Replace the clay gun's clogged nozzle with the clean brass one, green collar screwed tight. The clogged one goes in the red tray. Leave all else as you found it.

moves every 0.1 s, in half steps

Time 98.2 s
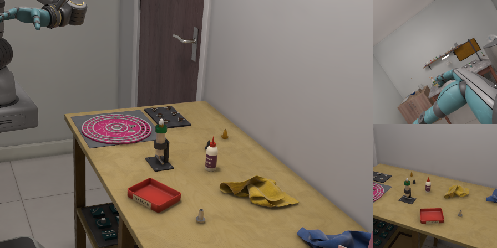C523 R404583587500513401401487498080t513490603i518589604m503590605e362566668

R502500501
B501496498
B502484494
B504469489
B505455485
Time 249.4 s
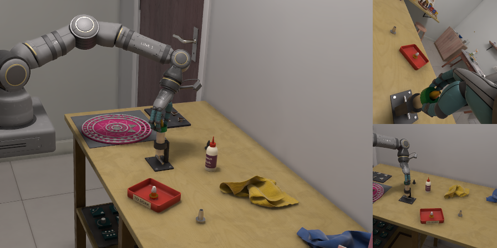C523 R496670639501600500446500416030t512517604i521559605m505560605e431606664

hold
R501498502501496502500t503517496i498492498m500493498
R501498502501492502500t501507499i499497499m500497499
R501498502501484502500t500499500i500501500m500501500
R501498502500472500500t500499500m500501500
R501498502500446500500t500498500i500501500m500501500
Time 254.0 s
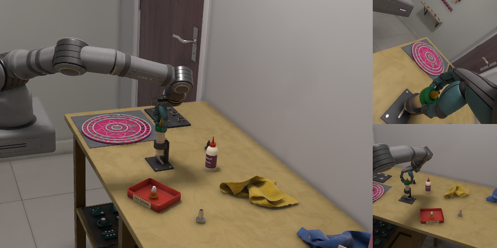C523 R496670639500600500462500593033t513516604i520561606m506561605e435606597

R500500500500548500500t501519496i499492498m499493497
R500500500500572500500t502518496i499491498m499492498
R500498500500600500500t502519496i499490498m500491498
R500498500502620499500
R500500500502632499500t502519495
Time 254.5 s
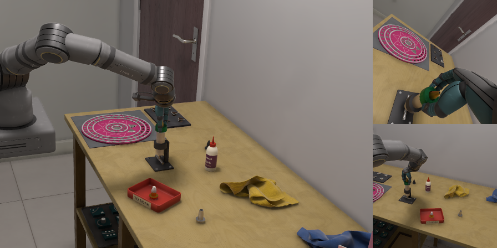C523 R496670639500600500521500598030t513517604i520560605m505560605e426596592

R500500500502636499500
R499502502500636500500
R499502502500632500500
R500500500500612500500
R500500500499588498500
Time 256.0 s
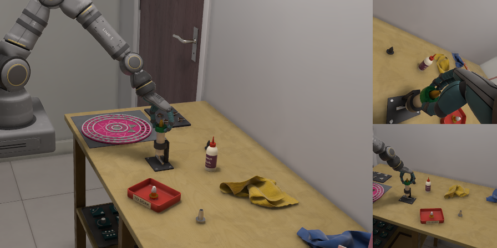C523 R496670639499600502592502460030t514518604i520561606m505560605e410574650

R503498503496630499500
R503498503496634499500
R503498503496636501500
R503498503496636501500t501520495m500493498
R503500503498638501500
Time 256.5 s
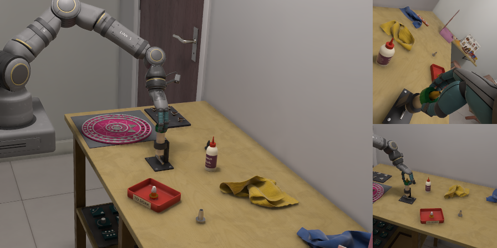C523 R496670639501600501512501401030t513517605i520560605m504559605e416591668

R501500504499630502500
R501500502499616502500
R501500502499590504500
R501500502499554502500
hold
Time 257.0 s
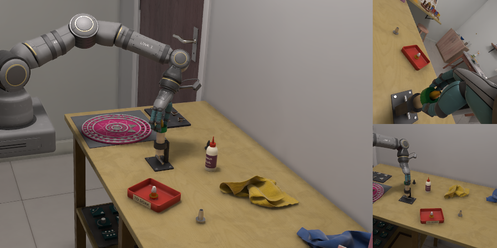C523 R496670639501600500448501414030t512517604i520560605m504560605e431605664

hold
hold
hold
Rt503511498i499495499m500495499
R501500502501494502500t500501500i500499500m500499500
R501500502501484502500t500499500i500501500m500501500
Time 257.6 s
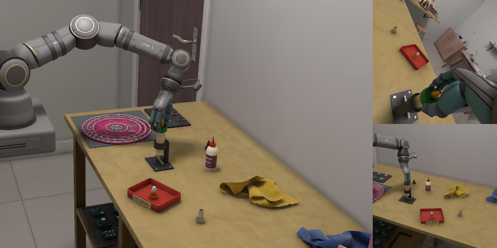C523 R496670639500600500447500415032t512516605i520561606m504561606e431606664

R501500502500472500500t500498500i500501500m500501500
R502500499500446500500t500498500i500501500m500502500
R502500499500420500500t500497500i500502500m500502500
R500498500500394500500t500494500i500507500m500507500
R500498500500376500500t500496500m501506500
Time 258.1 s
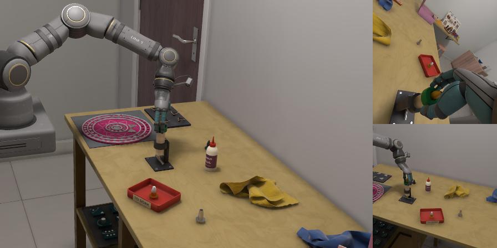C523 R496670639500600501493501400042t512511605i520567606m504567606e423598668

R498498501500366500500t501497500i500504500m501503500
R500500500500362500500t501499500m501501499
R498502501499360498500i500499500
R498502501499362498500
R498502501499376498500
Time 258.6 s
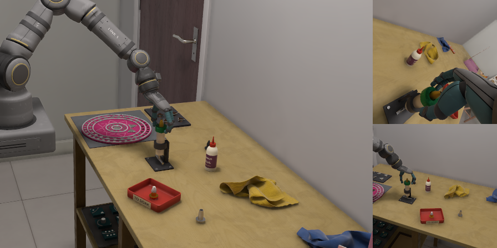C523 R496671639499600500578501438046t513510605i520568606m505569605e410581661

R500500500500392500500
R502498501502406499500
R502496501502418499500
R504494499501430498500
R504494499501438498500
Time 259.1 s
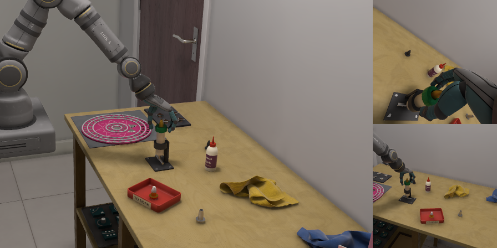C523 R496671639499600500600501496046t513510605i520568606m505569605e412571638

R504496499501442498500e511498388
R502496499502442499500
R502498499502434499500
R502498499502426499500e515534366
R504494499502418499500
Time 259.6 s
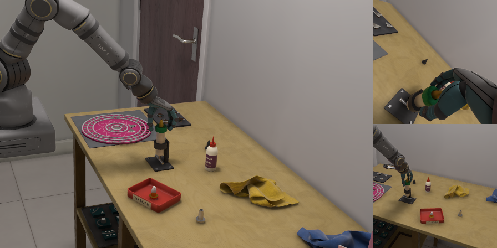C523 R495671639499600499591501541046t513510605i520568606m505569605e414573614

R504494501504402499500
R504494501504384501500
R504496499504370499500
R503496495502364499500
R501500496502372499500
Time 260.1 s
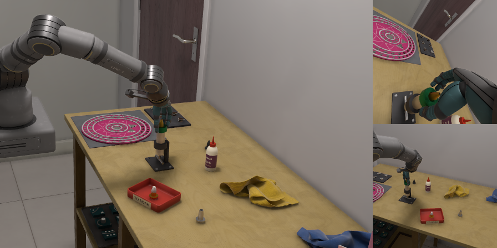C523 R496670639500600500530500595046t513510605i520568606m505569605e421591591

R501502498500388500500
R500502500501420502500
R498502501501454502500
hold
hold
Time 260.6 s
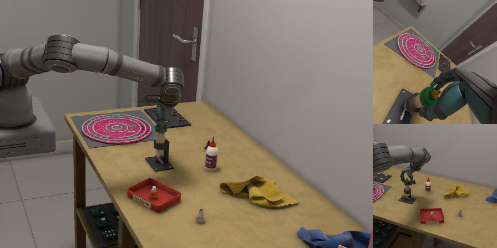C523 R496670639500600501486499599046t513510605i520568606m505569605e431603592

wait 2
Rt500504500i500496499m500496500
Rt500505500i500495499m500495500
R500500500500502500500t500505500i500495500m500495500
Rt500504500i500495500m500495500
R500498500500504500500t500504500i500495500m500495500
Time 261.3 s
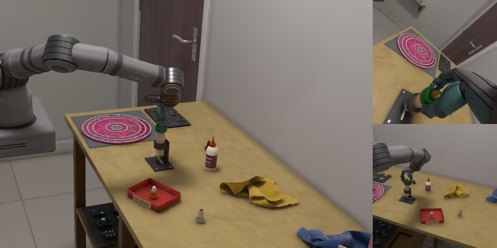C523 R496670639500600500487500599035t513515605i520562605m505563605e431602592

R500498500500506500500t500504500i500495500m500496500
R502498499500514500500t500501500i499500500m500500501
R502500499500524500500t501507498i499497499m500497499
R500500500500548500500t501515497i499493499m500494498
R500500500500574500500t502519496i499489498m500491497
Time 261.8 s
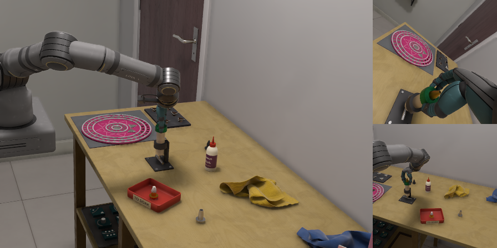C523 R496670639500600500500500600031t513517604i520561605m505561605e428600591

R501498502500602500500t501518496
R501498502500622500500t501519495i498489497m500490497
R501500502500634500500
R498502501500634500500t502520495
R500500500499614498500
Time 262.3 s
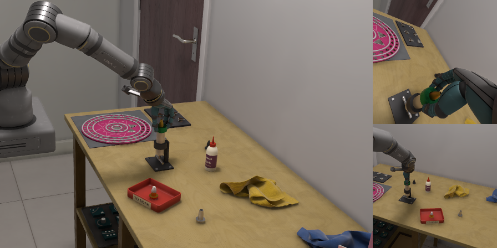C523 R496671639499600500573501568030t511517604i520559605m506560605e417581598

R499498498499592498500
R500500500499572498500
R500500500500564500500
R500500500500560500500
R500500500500558500500t504520495m499491497e487490612
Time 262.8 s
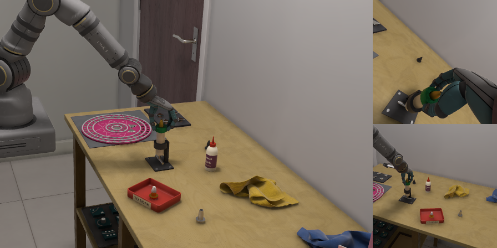C523 R496671639500600500597500523030t511517604i520560605m506560605e413571623

R500500500500556500500
R501500502498556501500
R501498502498556501500e485512606
R501500502496566501500
R500500500496590501500e487540627
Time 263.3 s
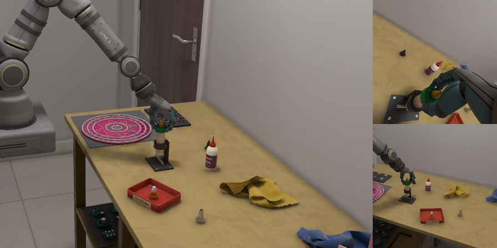C523 R496671639500600502598501482030t513518604i520560605m505560605e411572644

R502498501496616501500
R502498501496632499500
R503496503496640499500
R503498503496640499500
R501498504496640501500
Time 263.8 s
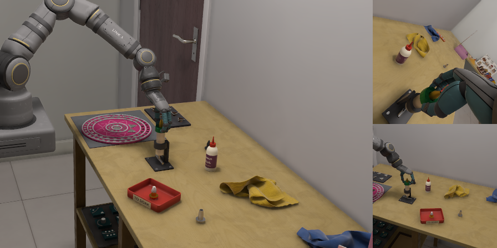C523 R496671639500600501544501410030t513517604i520560605m505559605e413586666

R501498502498640501500
R501498502499636502500
R501500502499620502500
R501500502499594504500
R501498502499558502500
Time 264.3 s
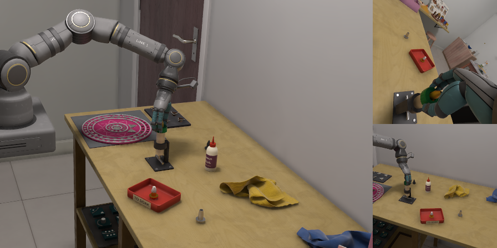C523 R496671639501600500462501407030t512517604i520560605m504560605e429603666

hold
R501498502501510502500
R501498502501502502500
hold
Rt503517496i499491498m500492497
